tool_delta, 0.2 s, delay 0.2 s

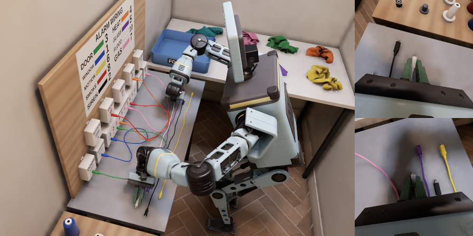R 90 1159 1404, 12 76 64, 98 0 -19, 11. L -74 1159 686, -14 76 -63, -98 0 22, 11. Base. Camera 1975, 6 69 72, 100 -9 0

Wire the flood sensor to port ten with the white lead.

R504500493500500500489 L504501490499500501489 B500500500
